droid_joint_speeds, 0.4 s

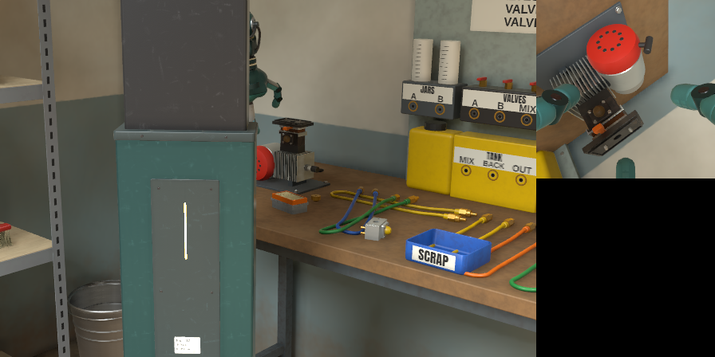R joints 11 3 114 -7 -113 -7, 478 -94 204, 67 -16 -73, 73 -1 68, 86, tips 0 -52 152, 44 26 152, -44 26 152. Torso joints 818. Base. Camera -1410 -170 505, 97 2 -24, 3 -100 1

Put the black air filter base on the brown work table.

[-0.04, 0.44, -0.54, -0.90, -0.02, -1.32, 0.41, 0.000, 0.000, 0.000, 0.000, 0.000, 0.000, 0.000, 0.000, 0.000, 0.000, 0.000, 0.000, 0.000]
